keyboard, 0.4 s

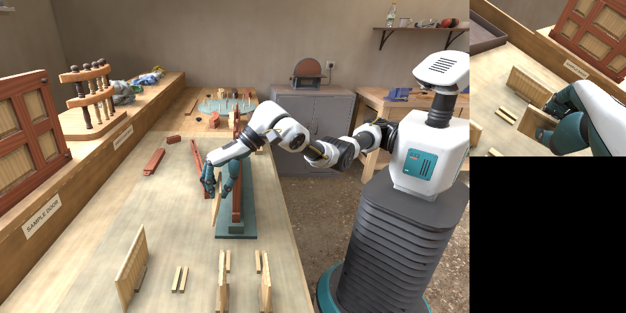R -38 371 548, -15 97 -20, -98 -17 -13, 10, tips 16 33 125, 22 59 125, 3 58 125, -12 58 122, -28 54 109. Base. Camera 598, 0 44 90, 100 -1 0

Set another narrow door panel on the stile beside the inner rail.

> a38 r45 w65 k3 q5 x10 middle 0 -1 -1 ring 1 -1 0
